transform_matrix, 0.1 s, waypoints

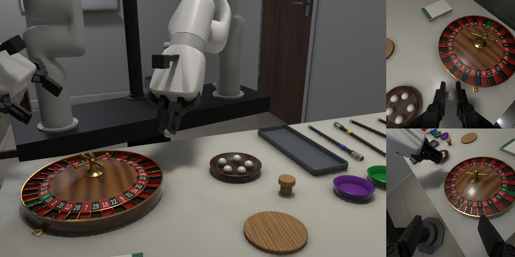R 470 -402 944, 44 64 -63, 63 -72 -29, 89. L 604 -185 906, 39 -49 -78, -78 -63 0, 17. Camera 1216 -461 1155, -82 44 -37, 48 88 -2
right matrix: 0.643 0.628 0.439 0.470 0.266 -0.720 0.641 -0.402 0.719 -0.295 -0.630 0.944; gripper: 0.089
left matrix: 0.487 -0.780 0.394 0.604 -0.607 -0.626 -0.490 -0.185 0.629 0.000 -0.778 0.906; gripper: 0.017

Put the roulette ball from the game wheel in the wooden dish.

right matrix: 0.643 0.627 0.439 0.470 0.266 -0.721 0.640 -0.402 0.718 -0.295 -0.630 0.944
left matrix: 0.549 -0.709 0.444 0.660 -0.550 -0.706 -0.446 -0.103 0.629 0.001 -0.777 0.891; gripper: 0.009
